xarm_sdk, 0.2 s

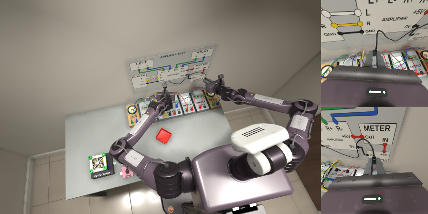R 662 -169 1063, 85 24 -47, 26 -96 0, 11. L 646 113 1028, 75 -14 -64, -18 -98 0, 11. Base. Camera 23 268 2067, 44 -9 -89, -19 -98 0
right.set_servo_cartesian([662.0, -169.2, 1062.7, -179.5, -62.2, 14.9])
right.set_gripper_position(83)
left.set_servo_cartesian([645.5, 112.8, 1027.8, 179.8, -50.1, -10.3])
left.set_gripper_position(83)
base.move(0.0, 0.0, 0.0)

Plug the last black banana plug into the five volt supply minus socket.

right.set_servo_cartesian([672.5, -173.5, 1036.5, -179.5, -62.2, 13.6])
right.set_gripper_position(0)
left.set_servo_cartesian([610.8, 74.7, 1004.2, 180.0, -50.3, -10.4])
left.set_gripper_position(0)
base.move(0.0, 0.1, 0.0)
